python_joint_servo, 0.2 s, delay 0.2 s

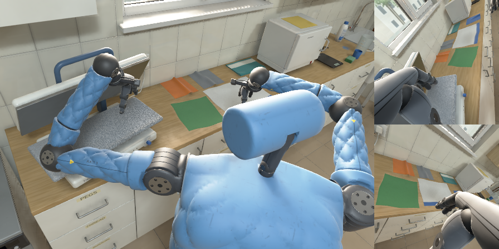R joints 109 10 -97 83 -108 78 -104, 568 18 1226, 0 0 -100, 100 0 0, 96, tips 17 -13 122, 29 106 124, 6 107 125, -18 107 121. L joints -5 79 55 125 90 -104 26, 326 456 1313, 0 0 -100, -100 0 0, 96, tips 17 13 122, 29 -106 123, 6 -107 125, -18 -107 121. Torso joints 485. Camera -408 176 1911, 74 5 -67, 16 -98 10
right.servo_j([1.902, 0.166, -1.694, 1.441, -1.891, 1.358, -1.810])
right.gripper.move(0.096)
right.move_thumb(0.017, -0.013, 0.122)
right.move_index(0.029, 0.106, 0.124)
right.move_middle(0.006, 0.107, 0.125)
right.move_ring(-0.018, 0.107, 0.121)
left.servo_j([-0.083, 1.372, 0.963, 2.179, 1.563, -1.811, 0.456])
left.gripper.move(0.096)
left.move_thumb(0.017, 0.013, 0.122)
left.move_index(0.029, -0.106, 0.123)
left.move_middle(0.006, -0.107, 0.125)
left.move_ring(-0.018, -0.107, 0.121)
torso.move(0.485)

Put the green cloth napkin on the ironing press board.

right.servo_j([1.904, 0.168, -1.693, 1.445, -1.890, 1.359, -1.810])
left.servo_j([-0.028, 1.349, 0.890, 2.163, 1.549, -1.794, 0.469])
